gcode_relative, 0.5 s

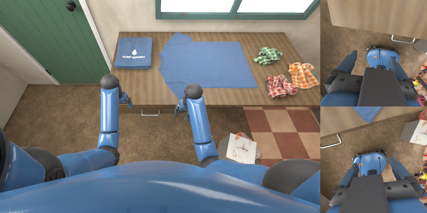R 441 -124 880, 0 0 -100, 0 -100 0, 94. L 470 243 886, 0 0 -100, 0 -100 0, 94. Base. Camera 91 8 1605, 48 2 -88, 4 -100 0

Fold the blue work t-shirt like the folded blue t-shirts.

M100 (base) 57.9 -86.8 0.0
